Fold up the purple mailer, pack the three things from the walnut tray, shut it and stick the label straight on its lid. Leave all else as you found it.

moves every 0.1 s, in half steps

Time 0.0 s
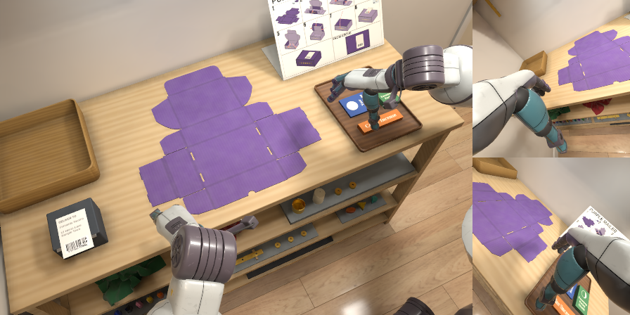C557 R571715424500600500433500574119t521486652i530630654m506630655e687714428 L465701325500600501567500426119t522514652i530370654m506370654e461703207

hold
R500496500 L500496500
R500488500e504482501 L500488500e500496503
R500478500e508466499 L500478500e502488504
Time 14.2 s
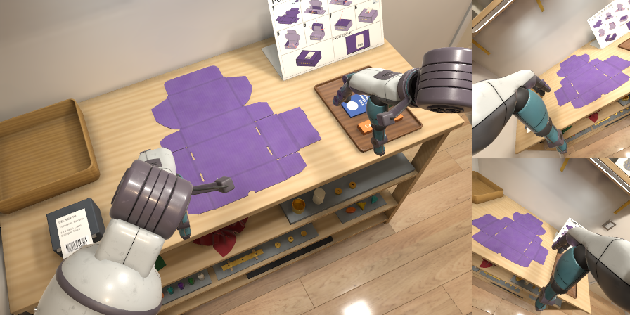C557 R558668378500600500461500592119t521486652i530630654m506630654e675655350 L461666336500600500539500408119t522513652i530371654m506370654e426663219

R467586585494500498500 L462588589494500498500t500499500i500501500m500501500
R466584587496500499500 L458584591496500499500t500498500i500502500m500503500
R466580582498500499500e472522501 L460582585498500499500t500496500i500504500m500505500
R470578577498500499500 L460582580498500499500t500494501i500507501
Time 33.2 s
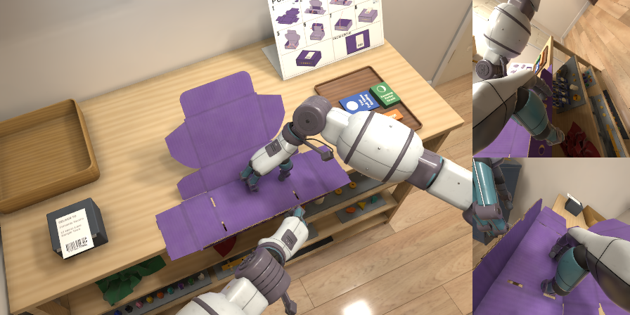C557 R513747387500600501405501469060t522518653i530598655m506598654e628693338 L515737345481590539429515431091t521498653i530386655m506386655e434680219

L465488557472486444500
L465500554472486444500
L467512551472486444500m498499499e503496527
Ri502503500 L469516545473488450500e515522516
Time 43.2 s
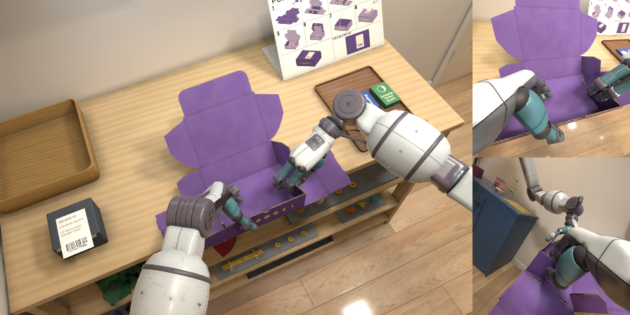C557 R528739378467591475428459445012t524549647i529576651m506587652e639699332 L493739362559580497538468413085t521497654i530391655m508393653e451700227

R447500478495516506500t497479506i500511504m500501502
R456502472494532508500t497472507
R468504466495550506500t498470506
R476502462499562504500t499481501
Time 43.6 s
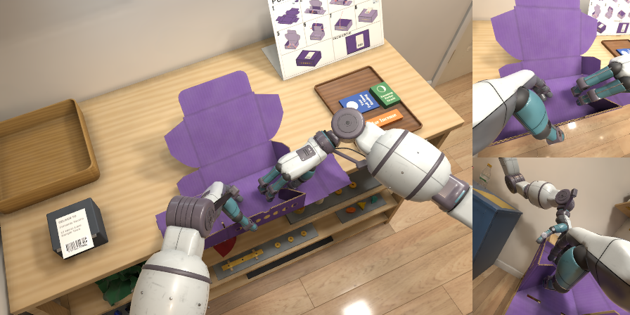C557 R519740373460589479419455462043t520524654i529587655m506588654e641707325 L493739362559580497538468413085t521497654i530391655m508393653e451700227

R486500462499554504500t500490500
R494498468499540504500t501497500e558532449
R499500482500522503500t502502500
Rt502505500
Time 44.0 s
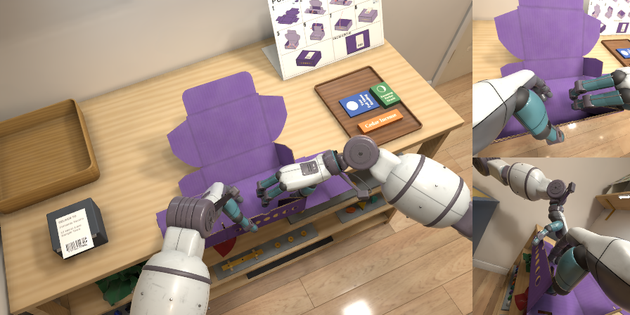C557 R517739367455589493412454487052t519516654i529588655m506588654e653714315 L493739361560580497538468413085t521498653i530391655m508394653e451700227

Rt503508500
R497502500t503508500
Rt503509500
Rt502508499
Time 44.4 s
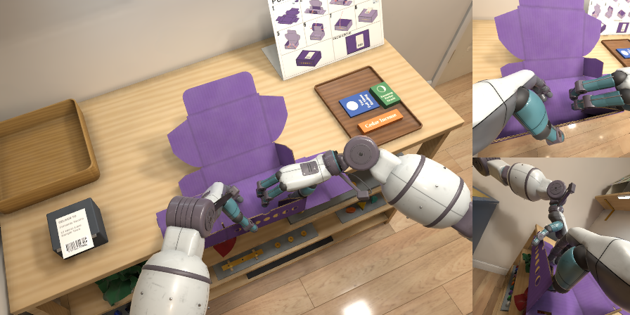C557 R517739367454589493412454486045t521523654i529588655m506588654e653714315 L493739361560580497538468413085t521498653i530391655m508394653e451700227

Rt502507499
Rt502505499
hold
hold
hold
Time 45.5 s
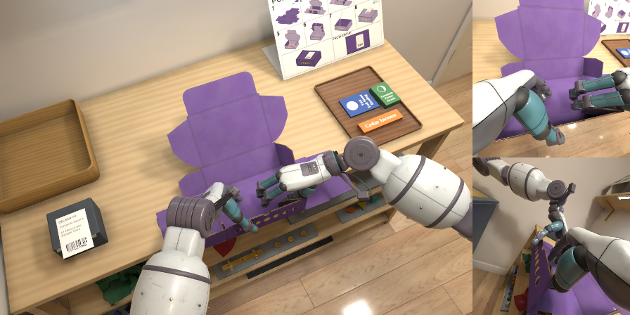C557 R517739367454589493413453487039t522529653i529588655m506588654e653714314 L493739361560580497538468413092t521501653i530384655m508393653e451700227

Rt500499501 Lm496484501
Lm496482501
Lm495480501
Lt501499500m495478501
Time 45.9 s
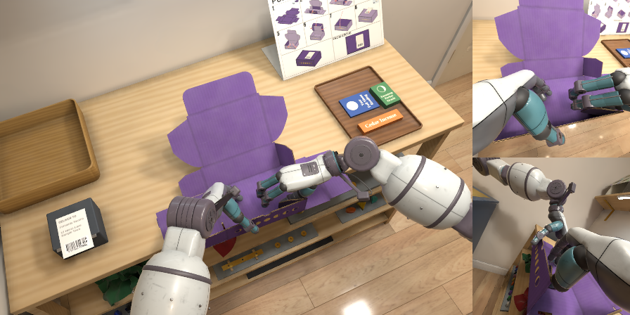C557 R517739367454588493413453487040t522528654i529588655m506588654e653714314 L494738361560580496538468413094t521502653i530384655m507392653e451700227

Lm495477501
Lm495475501
Lm495474501
Rt500499499 Lt500499501m495472501
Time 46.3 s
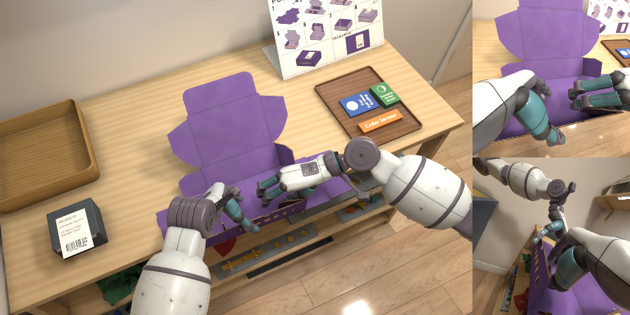C557 R517739367454588493413453487040t522528654i529588655m506588654e653714314 L494738361559580497538468413094t522502653i530384655m506391654e451700227

Lm495471500
Lm494470499
R499504502499502502500 Lt500498500m494469498
R502504497499506502500 Lm494468498
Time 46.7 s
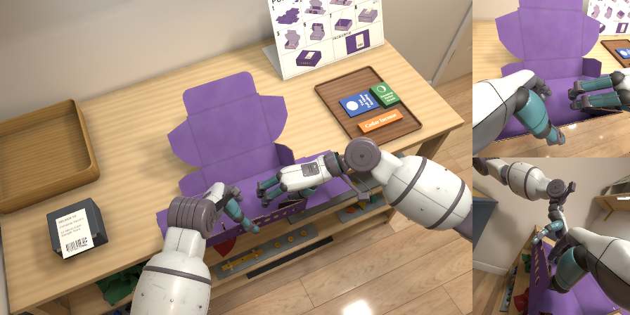C557 R517739367453588493413453487040t521527653i529588655m506588654e653714314 L494738361559580497538468413095t521502654i530384655m506390654e451700227

R505504494499510502500 Lm494467498
Lt500498500m494466497
R503490512499504504500t501497501i500503500m500503500 Lm494466496
R514462545500506510500
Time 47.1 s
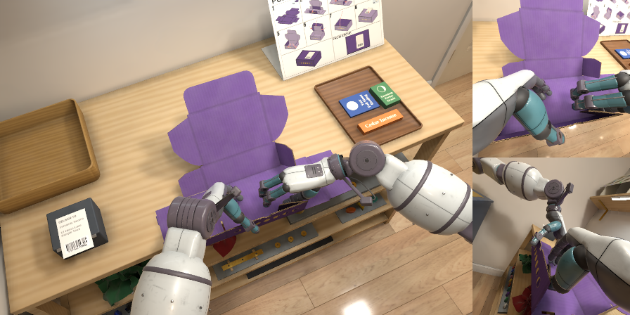C557 R518737367451587496413451492043t521526653i529589655m506590655e656715312 L494737361559580497538469413096t521501653i530384655m506386654e451700226

R530438570500510517500t501496501 Lm494467496
R547430577500512520500t501496500i500504499m500503500
R566446566500512520500t500499500i500501500m500501500
R588468546500512520500t500497500i500504500m500504500
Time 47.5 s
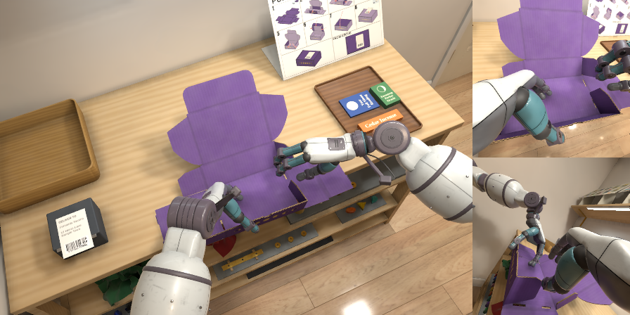C557 R527724380441581500420441497050t522522654i529593655m506592655e661714312 L494737361559581497538469413096t521500653i530384655m506384654e451700226

R605492523500512520500t500499500i500501500m500502500 Lm494468495
R610512499499512522500t500496500i500504500m500505500
R602526481499512522500t500499500i500501500m500501500
R588542458500512520500t500496500i500504500m500504500 Lt501500500
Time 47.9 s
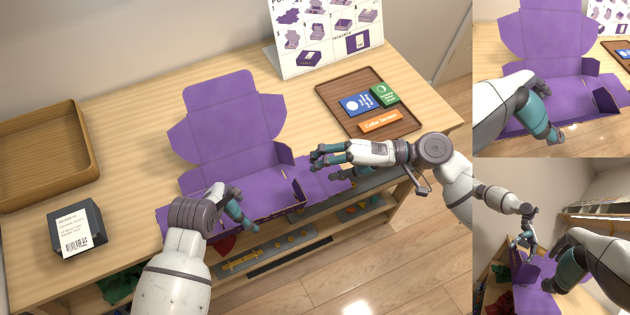C557 R551724379428569507431428504055t522520654i530596655m506596655e675719296 L494737361559581497538469413097t521500653i530384655m506382654e451700226

R572554446502512521500t500499500i500501500m500501500 Lt500501500m494471496
R561572445500512520500t500496500i500505500m500504500e515542372
R546586462500512520500t500499500i500501500m500501500e487542386 Lm494472497
R524602488500512520500t500496500i500504500m500504500e450542413
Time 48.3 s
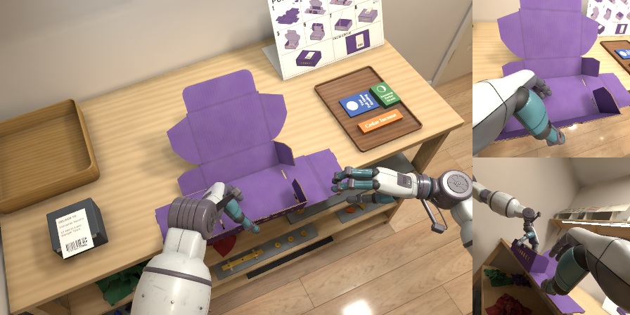C557 R563737369420558514443419508061t521517654i530599655m506599655e678727271 L494737361559581498538469413098t521501653i530384655m506381654e451701226

R499596514500510517500t500498500i500501500m500501500e431536452 Lm494473497
R480558540498506509500t500495500i500504500m500504500e442518504
R473520557t500498500i500502500m500501500e459504542 Lm494474497
R472502564t500496500i500505500m500505500e468496556 Lm494474498
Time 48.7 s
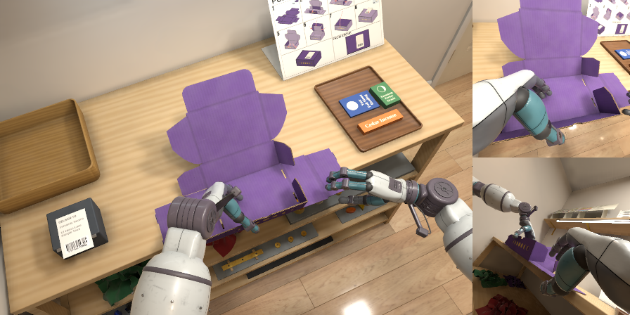C557 R560746375417552517449415510068t521514654i530602655m506602655e666732269 L494737361559581498538469413099t521501653i530384655m506381654e451700226

R475504554498500499500t500493500i500507500m500507500e474494548
R483504532t500490500i500510500m500510500 Lm494475498
Lt500499500
Lm494476498
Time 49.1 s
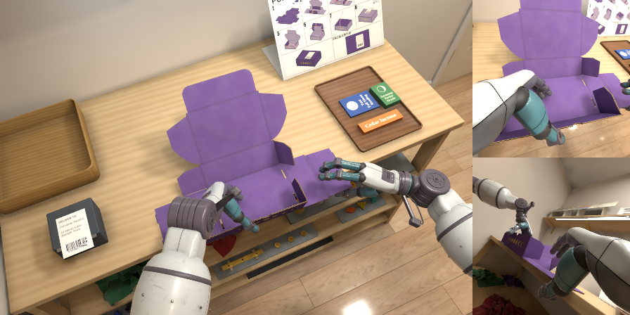C557 R557747382417553516448415511086t521505654i530611655m505611655e663731276 L494737361559581498538469413098t521502653i530384655m506382654e451700226

hold
hold
hold
R495504506 Lm495477498
R494506508
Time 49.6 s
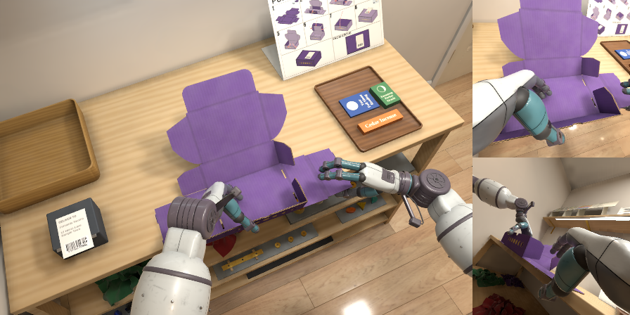C557 R557746382417553517448415511089t521503654i530612655m505612655e663731276 L494737361559581498538470413098t521501653i530384655m506381654e451700226

Lm494477499
Lm494478499
hold
hold
R495482506t500496500i500504500m500504500 Lm494478499
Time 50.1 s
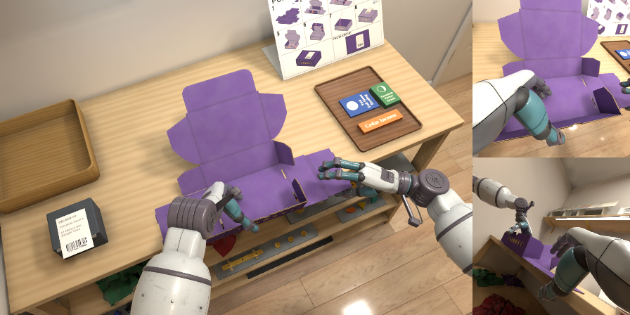C557 R557747382417553517448415511089t521503654i530612655m505612655e662731276 L494737361559581498538470413098t521501653i530384655m506382654e451700226

R493460512496502499500t500497500i500503500m500503500
R497452528474506501500t500495500i500505500m500505500
R499460544450508503500t500497500 Lm494479499
R498470563439510505500t499497500 Lt499499500
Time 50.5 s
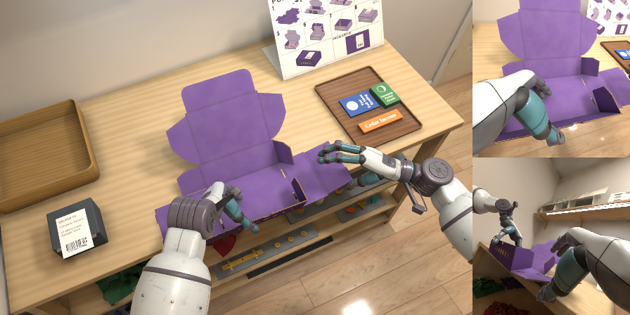C557 R557737388417555508450420532100t522497653i530618655m505617655e666729280 L494737361559581498538470413098t521501653i530384655m506381655e451700226

R492478574436510505500e524466572
R490484577436510505500t499500500e520460577 Lm494481499
R488490576436510505500e516458579
R486496572436510505500t500502500 Lt500499500
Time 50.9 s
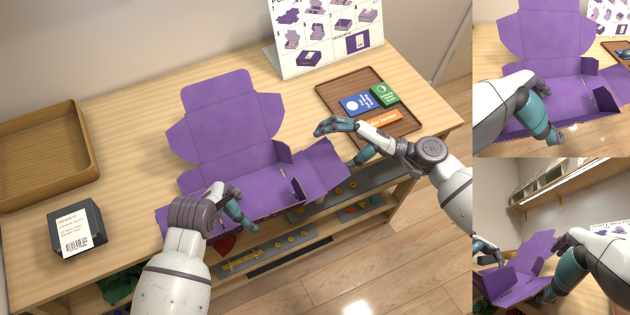C557 R555733402415551489457441568102t521496653i530618655m505618655e670721296 L493737361559581498539470413098t521501653i530384655m506381655e451700226

R484504568436510502500 Lm494481499
R484504565436510502500 Lm494482499
R485506561436510502500t501502500
R487510548438512504500 Lt501500500
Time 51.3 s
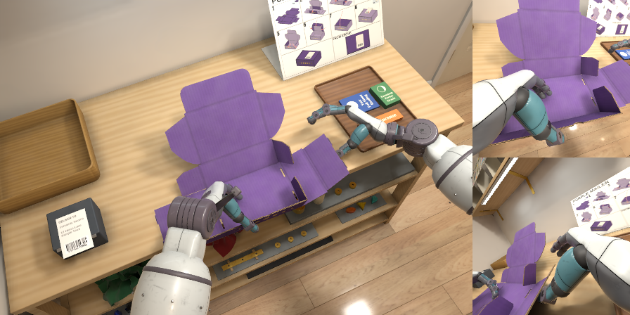C557 R552733414412540474463477590100t520497653i530618655m505618655e670712311 L493737361559581498539470413098t521501653i530384655m506381655e451700226

R488512536438512504500 Lm494483499
R487512525436510502500t502502500
R485508521436510502500
R479506515436510502500e512456541
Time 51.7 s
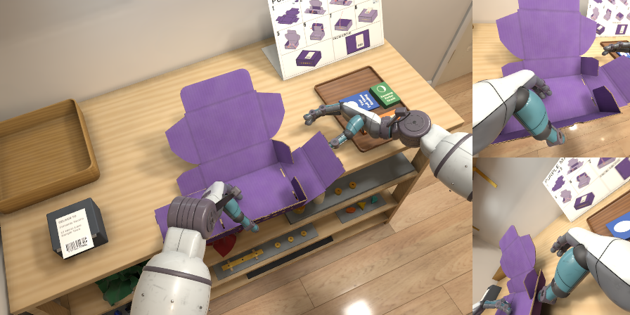C557 R550733418409523466470519594099t520499653i530618655m505618655e671704320 L493737361559581498538470413098t522501653i530384655m506382654e451700226

R472508507438508504500e503460540 Lt500499501m494483500
R456504505448500503500t502500500e474474538
R438508499458488503500e440488538 Lm494484500
R425512497462482504500e417492538 Li500499500m496490500
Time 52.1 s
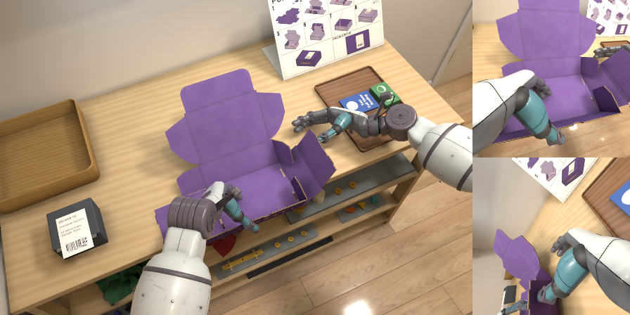C557 R541734417409506458466550580099t522498653i530618655m505618655e666699327 L493737361559581498538470413099t522502654i530384655m506381655e451700226

R427512498466480505500t502500501e411492536 Lt500492501i500503500m499500500
R435508494475482507500e420494528 Lt500483501i500509501m500505500
R444506488485484506500 Lt500476501i500514501m499507501
R448502486492486507500 Lt500484500i500508500m498504501
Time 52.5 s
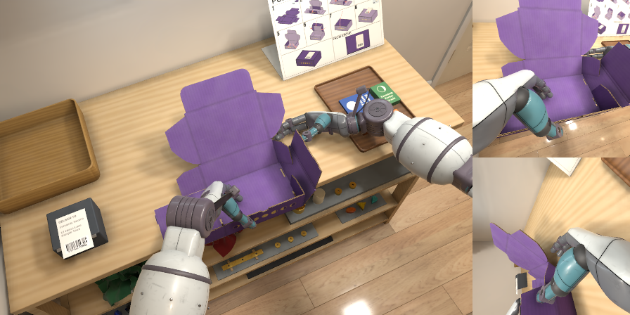C557 R528734415416493447454560566101t523497653i530618655m505618655e649698333 L493738362559581498539470413075t522485655i530394656m509386653e451700227

R453500483495488506500t500502500 Lt500494499i500504499m497505501
R475500474501492506500t499502500 Li500501499m497507501
R498498466509498504500 Lt499501499i500502499m497509501
R513496462515500504500t498501500
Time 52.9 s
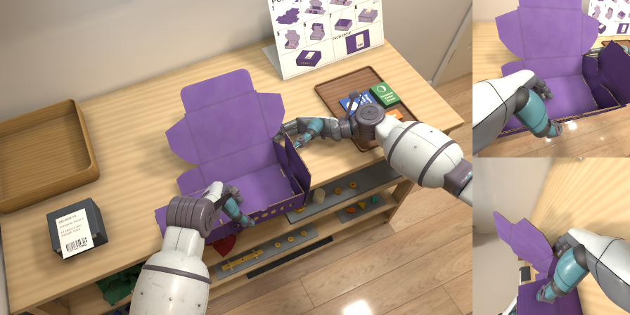C557 R524733409419492443449556565099t523499654i530618655m505618655e644700332 L493739362559581497538469413069t522484654i530397655m508393653e451701227

R515490459516500505500t498500500 Lm498506502
R514490461516500505500 Li500501500m498504502
R513494460516502505500e546516472
R513494460515500506500e543516472 Lt501500500m498501501
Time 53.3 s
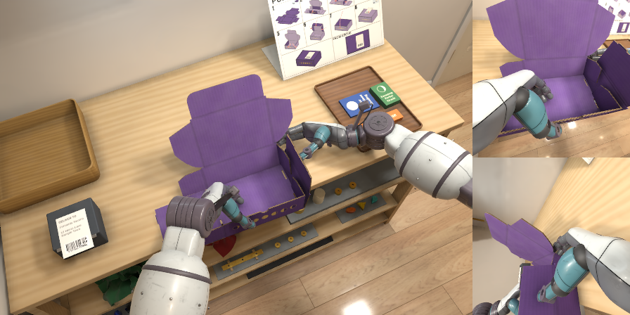C557 R527731401418496442447546572100t521498653i530618655m505619655e654704326 L493739361559580497538468413067t521486653i530398654m508398653e451700227

R514494461514500505500
R507498473508500503500 Lt500499500i500499500
hold
Rt500499500m501499500 Lt501499500
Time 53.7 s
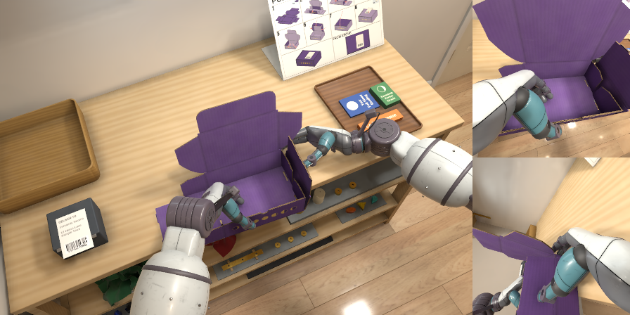C557 R529730396419498442446541574100t521498653i530618655m505619654e660706323 L493739361560580496538468413069t520487653i530398654m507398653e451701227

Rt500499499m501498500 Lt501499500
R498504499
R493504492500502500500t501503500i500499500m500499500
R490506487500504500500t501507501i500497500m500498500
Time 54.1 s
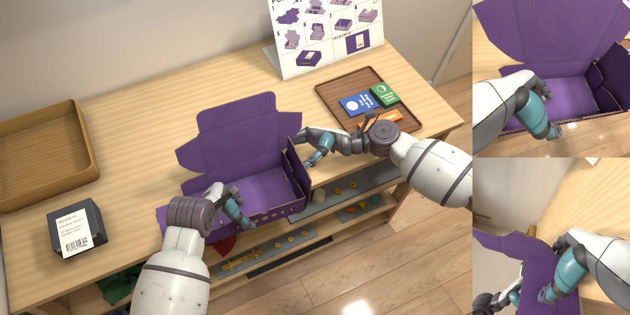C557 R528730395418498443447541574100t521498653i530618655m506619654e660706322 L493739361560580496538468413069t520488653i530397654m507399653e451701227

R490506487
Ri500497500m499496500
Rt499502500
Rt499500500i500499500
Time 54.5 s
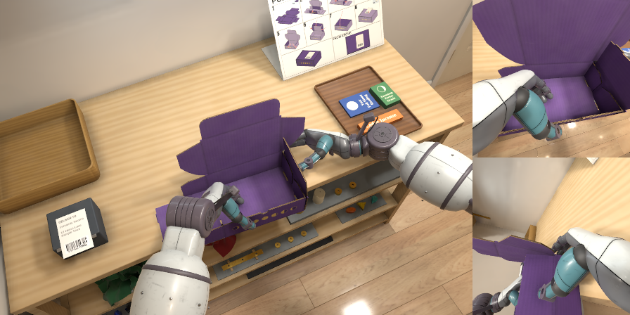C557 R527730394418498443448541575093t522503654i530614655m506618654e660707321 L493739361560580496538468413069t520488653i530397654m507399653e451701227

Ri500501500
R498502499498502499500t500499500m500498500
R495502494499510492500t500498500i500502500m500499500
R492502487499518484500t500496500i500503500m500501500
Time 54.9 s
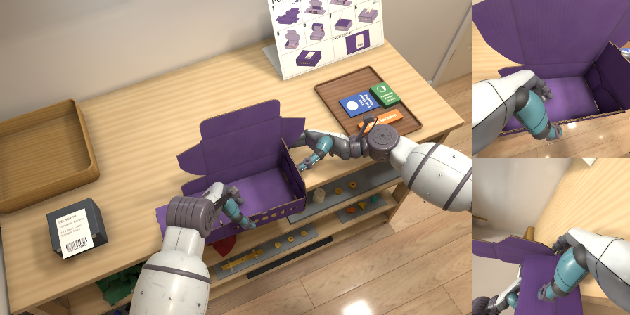C557 R527731394416499446451542576094t522502654i530616655m506617654e662706321 L493739361560580496538468413069t520488653i530397654m507399653e451701227

R491504486499522482500t500494500i500504500m500503501
R488504486499522482500
R484508488503518480500t500496500m500502500
R483510490507516478500
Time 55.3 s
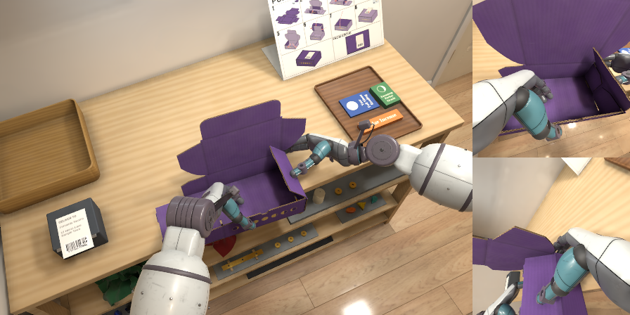C557 R524732392410513459470547583105t522494653i530620655m506620655e672699325 L493739361560580496538468413070t520488653i530397654m507399653e451701227

R484512491511514476500t499500500
R486514489516508472500t499505501i500498500m500499500
R487514490520502470500t499512502i500495501m500497500
R489514494521500475500t499517502i500491501m500495500
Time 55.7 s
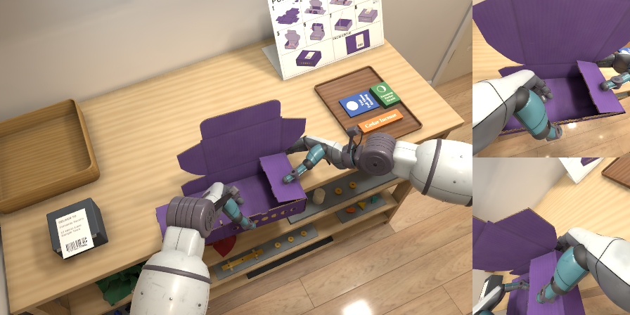C557 R523735391411531465481543588103t523496654i530618655m506621654e674690332 L493739361560580496538468413070t520488653i530397654m507399653e451701227

R492512497522500484500
R493512500524496481500t498511500
R493512502524494478500t498505500i500500499
R495508504516496485500t497502499i500502499
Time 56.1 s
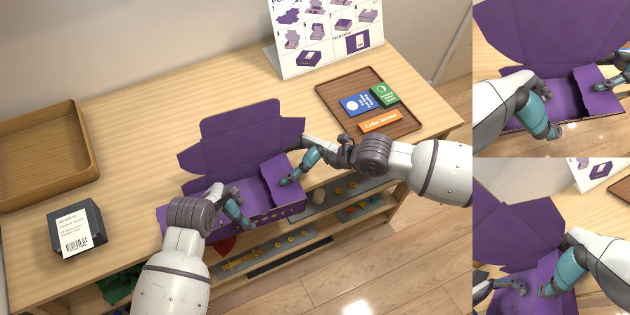C557 R522737391418549470483530594089t525505655i530611655m506617654e672690332 L493739361560580496538468413070t520488653i530397654m507399653e451701227

Rt497500499m500498500
hold
Rm500498500
R500506503501502496500t496500500
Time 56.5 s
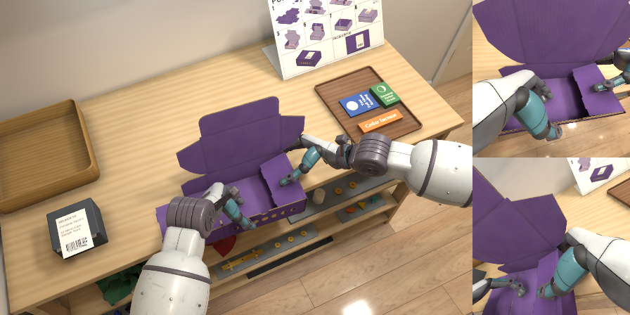C557 R522737391419550470484530594090t525504654i530613655m506616654e672690332 L493739361560580496538468413070t520489653i530397654m507399653e451701227

R505506504504510485500t496498500i500502500m499500500
R510506507503520475500t496494500i500506500m499504500
R514504508505526469500t496492500i500508500m500506500e482512497
R514504508505526466500t496493499m500505500
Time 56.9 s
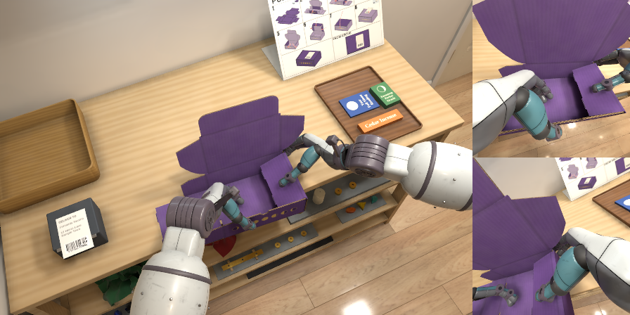C557 R524737393425564483502529596103t526496654i530620655m506620655e670693331 L493739361560580496538468413070t520489653i530397654m507399653e451701227

R514502505505526466500t494495499i500503500
R510502503504524471500t495500499i500498500m500498500
R507502500503520480500t496504501i500498500m500498500
R504504498500514487500t496514502i500493501m500496500
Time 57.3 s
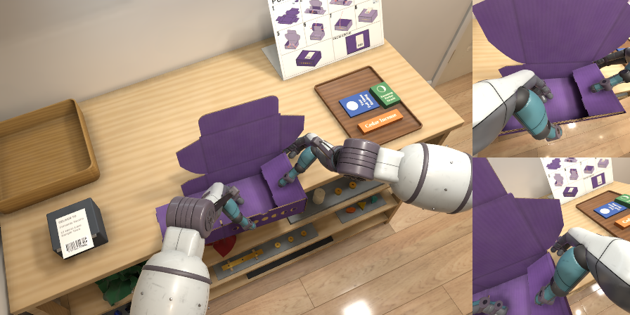C557 R527737393435576494522526594106t524493653i530619655m506620654e664694333 L493739361560580496538468413070t520489653i530397654m507399653e451701227

R504506498499510492500t498525502i500487501m500492500
R502506497498510493500t498526502i500486502m500492500
R501504498498510493500t498528500i500485501m500491500
R501504498496510495500t498518499i500492500m500495500
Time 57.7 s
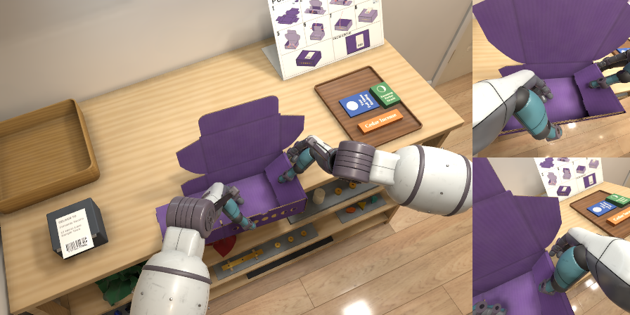C557 R527737392438578497530527591069t524517655i530603657m506610654e661695333 L493739361560580496538468413070t520489653i530397654m507399653e451701227

R503504500496510495500t498515499i500494500m500496500
R501504498496510495500t498512499i500492500m500497500
R501502498498510493500t498512498i500489498m500489499
R500502497496510495500t499510497i500492498m500492499
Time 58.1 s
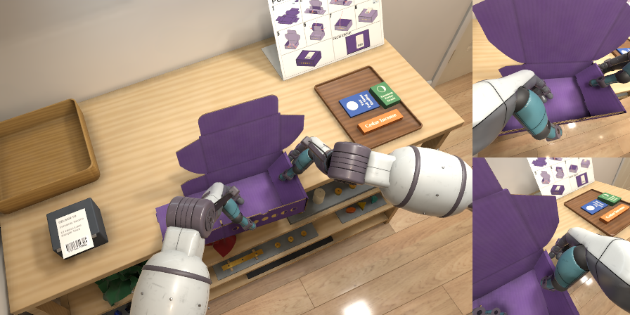C557 R528738391440580500538528588054t525525655i529595656m506603654e659696333 L493739361560580496538468413070t520489653i530397654m507399653e451701227

R500502497496508495500t500501500i500501500m500501500
R498502499496508495500t500506501i500495500m500497501
R498502499496510495500i500496500m500497501
R498504496495510494500
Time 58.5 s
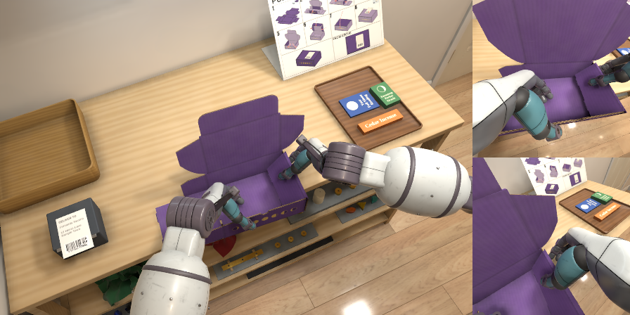C557 R528737391443582502545529584049t526527656i529593656m506599655e655697333 L493739361560580496538468413070t520489653i530397654m507399653e451701227

R498504496495510494500t499504499m500499500e482498507
R497504498496510495500t498510499i500492499m500495500
R498506496502516497500t498507499i500494500m500498500
R496506495508524496500t498511499i500492499m500496500
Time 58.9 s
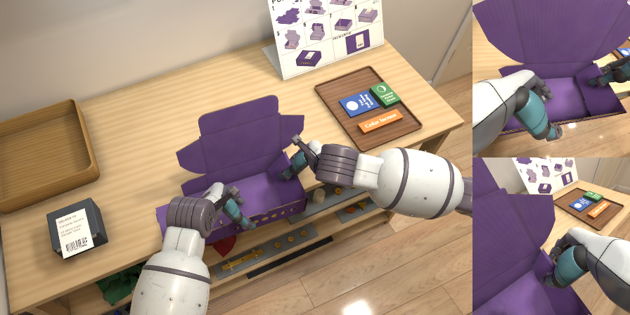C557 R528737390445583507554528579041t525530655i529589655m506595655e652697333 L493739361560580496538468413070t520489653i530397654m507399653e451701227

R496508495508528496500t499507499i500496500m500502500
R494510495508528496500t499514498i500490498m500495500
R494510495508528496500t499510498i500494499m500499500e462514491
R494510495511526496500t499515498i500490498m500494500e460512493
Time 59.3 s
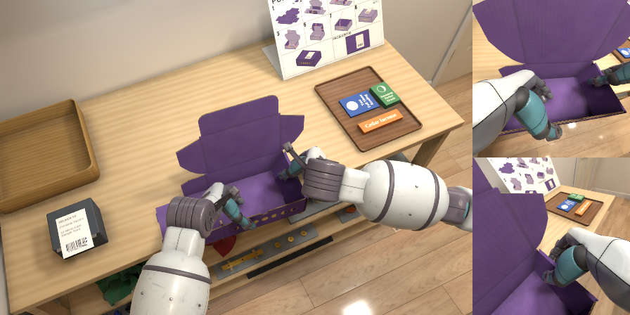C557 R527738389450583523569523568031t524537655i529585655m506593655e645701331 L493739361560580496538468413070t520489653i530397654m507399653e451701227

R492510497511526496500t499509498i500495499m500500499e457512491
R490514497511530496500t500513498i500489498m500495500e450516487
R486518499516536495500t500507498i500494499m500499500e436518485
R483526502522540491500t500505499
